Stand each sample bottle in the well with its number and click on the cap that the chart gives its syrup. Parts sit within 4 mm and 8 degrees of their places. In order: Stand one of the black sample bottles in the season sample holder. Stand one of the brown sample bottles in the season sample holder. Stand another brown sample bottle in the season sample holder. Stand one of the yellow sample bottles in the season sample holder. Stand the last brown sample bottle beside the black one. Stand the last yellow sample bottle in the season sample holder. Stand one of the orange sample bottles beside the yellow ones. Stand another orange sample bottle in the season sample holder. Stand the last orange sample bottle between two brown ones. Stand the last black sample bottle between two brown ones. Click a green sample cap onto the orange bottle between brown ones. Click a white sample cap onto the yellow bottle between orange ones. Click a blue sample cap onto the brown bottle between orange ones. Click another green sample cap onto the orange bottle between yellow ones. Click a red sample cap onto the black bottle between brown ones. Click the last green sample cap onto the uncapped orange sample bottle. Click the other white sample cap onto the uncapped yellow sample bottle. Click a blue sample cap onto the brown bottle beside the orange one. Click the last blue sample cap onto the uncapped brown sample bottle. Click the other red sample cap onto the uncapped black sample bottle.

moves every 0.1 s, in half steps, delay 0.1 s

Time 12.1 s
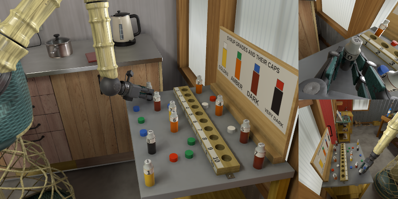C529 R487648530562550560570500428030e438501514

hold
hold
R500502500
R500504500
R500506502
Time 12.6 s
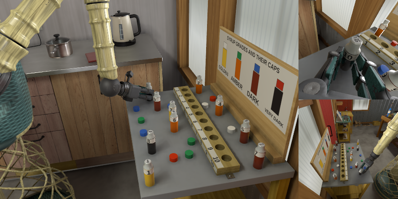C529 R487648530562550560570500428030e438502515

R500508502
R500510500
R500508500
R498506500
R500500500
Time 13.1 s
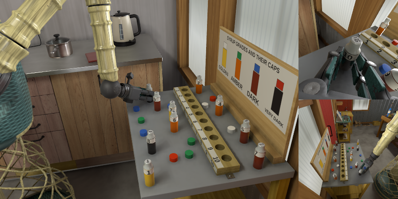C529 R487650530562549561570500428030e440504515

hold
hold
hold
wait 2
R498500500500500500515
hold
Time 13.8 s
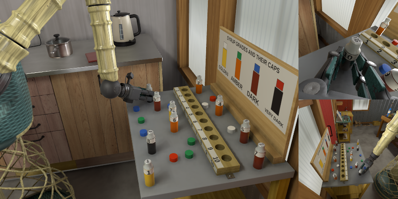C529 R487650530562550561570500428030e440504515

hold
hold
R498496500
R494484494
R488472488
